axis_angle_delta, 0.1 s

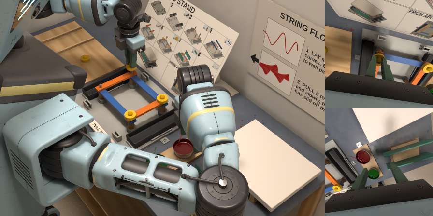R 394 -317 147, 0 0 -100, -33 -94 0, 62. L 532 79 114, 0 1 -100, -13 -99 -1, 15. Base. Camera -193 -803 995, 51 51 -69, 71 -71 -1

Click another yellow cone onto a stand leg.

right position: 0.0 0.0 0.0
left position: 0.0 0.0 -0.2; rotation: 0.56 -0.80 -0.21 0.2; gripper: 0.8
base: 0.0 0.0 0.0
